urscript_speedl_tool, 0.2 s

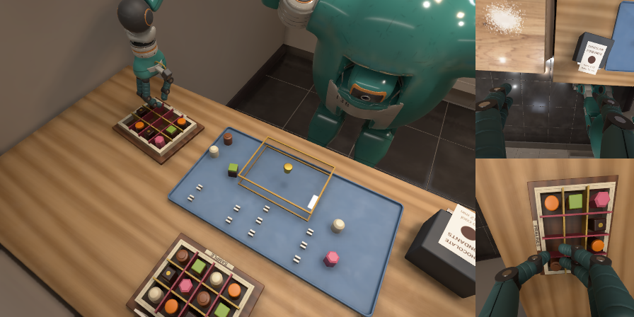R -228 534 618, -1 100 0, -64 -1 -77, 12, tips 0 -15 146, 12 14 147, -12 14 147. L 602 319 189, 0 100 0, -85 0 52, 126, tips 0 75 145, 12 -74 147, -12 -74 147. Base. Camera 614, -1 80 60, 100 1 0

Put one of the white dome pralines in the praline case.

speedl(in_tool([0.242, 0.017, -0.008, -0.01, -0.01, -0.11]), a=5) # right
rq_move(231) # right
set_thumb([0.000, 0.000, 0.000]) # right
set_index([0.000, 0.000, 0.000]) # right
set_middle([0.000, 0.000, 0.000]) # right
speedl(in_tool([0.000, 0.000, 0.000, 0.00, 0.00, 0.00]), a=5) # left
rq_move(0) # left
set_thumb([0.000, 0.000, 0.000]) # left
set_index([0.000, 0.000, 0.000]) # left
set_middle([0.000, 0.000, 0.000]) # left
set_base([0.000, 0.000, 0.00])
